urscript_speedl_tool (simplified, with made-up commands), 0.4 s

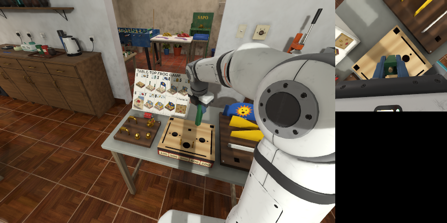R 165 396 503, 26 95 20, 60 0 -80, 21. Base. Camera 603, 0 63 77, 100 0 0

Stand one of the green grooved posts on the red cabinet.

speedl(in_tool([-0.051, -0.200, 0.002, 0.22, -0.01, -0.69]), a=5)
rq_move(254)
set_base([0.000, 0.000, 0.000])
